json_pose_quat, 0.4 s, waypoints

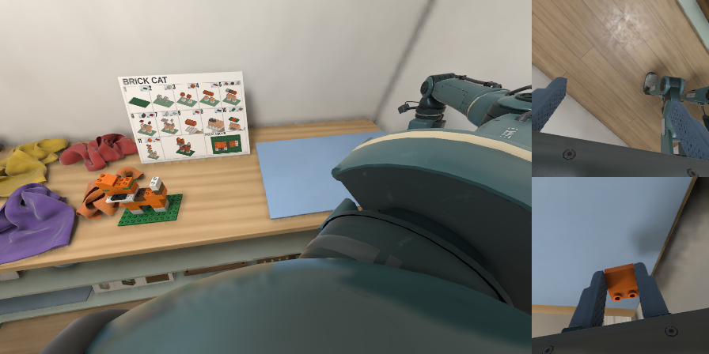R 80 -784 74, -26 5 -96, -21 -98 1, 31. L 336 469 225, 0 0 -100, 0 -100 0, 110. Base. Head -44 46. Camera 87 -56 463, 50 -48 -72, -69 -72 0
{"right": {"position": [0.080, -0.784, 0.074], "rotation": [0.009, -0.986, 0.103, 0.132], "gripper": 0.031}, "left": {"position": [0.336, 0.469, 0.225], "rotation": [0.000, -1.000, 0.000, 0.000], "gripper": 0.110}, "base": [0.000, 0.000, 0.000], "head": [-0.767, 0.806]}

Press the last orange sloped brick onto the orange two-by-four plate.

{"right": {"position": [0.147, -0.707, 0.073], "rotation": [0.012, -0.986, 0.103, 0.132], "gripper": 0.000}, "head": [-0.765, 0.806]}
